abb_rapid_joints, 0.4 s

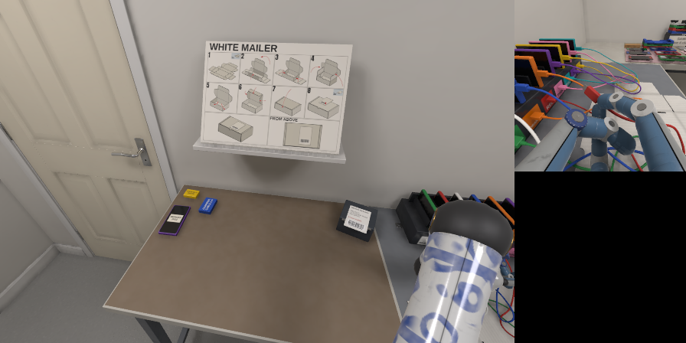R joints 24 50 -9 108 55 -64 107, 478 -476 119, 18 -98 -11, -85 -10 -52, 12, tips 0 27 100, 5 2 144, -8 3 144. Torso joints 529. Base. Camera 26 166 718, 79 13 -60, 17 -99 0
MoveAbsJ [24.1,49.9,-9.4,107.9,54.8,-64.3,107.3], vmax, fine, tool0;
g_MoveTo 11.8;
Set_thumb [0.0,27.4,100.4];
Set_index [5.3,2.0,143.6];
Set_middle [-8.1,2.8,143.8];
Set_torso [529.0];
Set_base [0.0,0.0,0.0];

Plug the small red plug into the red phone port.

MoveAbsJ [18.8,50.3,-12.1,112.7,45.3,-69.1,102.9], vmax, fine, tool0;
g_MoveTo 0.0;
Set_thumb [0.0,27.5,99.8];
Set_index [-1.7,0.7,140.0];
Set_middle [-3.2,2.8,141.4];
